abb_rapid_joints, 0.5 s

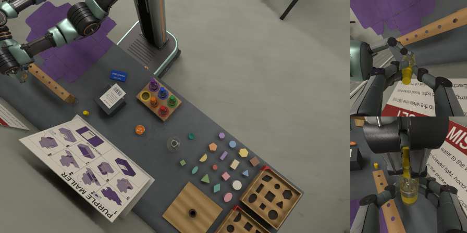R joints 31 -6 77 39 -69 18, 695 -43 223, 53 66 -54, 85 -44 29, 31, tips 0 -23 144, 12 25 146, -12 24 147. L joints 63 -16 41 14 -93 -99, 690 -19 264, 10 -40 -91, 44 84 -31, 9, tips 0 15 144, 12 -7 144, -12 -17 145. Torso joints 843. Base. Camera 554 746 1303, -13 -10 -99, -63 78 0
T_ROB_R: MoveAbsJ [30.6,-5.6,77.1,38.8,-69.2,18.4], vmax, fine, tool0;
T_ROB_R: g_MoveTo 30.8;
T_ROB_R: Set_thumb [0.0,-23.3,144.4];
T_ROB_R: Set_index [11.5,24.9,146.2];
T_ROB_R: Set_middle [-11.5,24.3,146.7];
T_ROB_L: MoveAbsJ [62.7,-16.4,41.2,13.6,-92.7,-99.2], vmax, fine, tool0;
T_ROB_L: g_MoveTo 9.4;
T_ROB_L: Set_thumb [0.0,14.6,144.3];
T_ROB_L: Set_index [11.5,-7.0,144.3];
T_ROB_L: Set_middle [-11.5,-16.9,145.4];
Set_torso [843.4];
Set_base [0.0,0.0,0.0];

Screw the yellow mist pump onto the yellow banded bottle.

T_ROB_R: MoveAbsJ [30.5,-5.7,77.0,38.6,-69.1,18.1], vmax, fine, tool0;
T_ROB_R: g_MoveTo 15.6;
T_ROB_R: Set_thumb [0.0,6.7,130.9];
T_ROB_R: Set_index [11.5,1.0,137.6];
T_ROB_R: Set_middle [-11.5,-1.3,136.7];
T_ROB_L: MoveAbsJ [64.1,-16.2,38.8,14.1,-92.0,-158.8], vmax, fine, tool0;
T_ROB_L: g_MoveTo 0.0;
T_ROB_L: Set_thumb [0.0,-11.7,129.8];
T_ROB_L: Set_index [11.5,2.2,140.1];
T_ROB_L: Set_middle [-11.5,12.0,130.4];
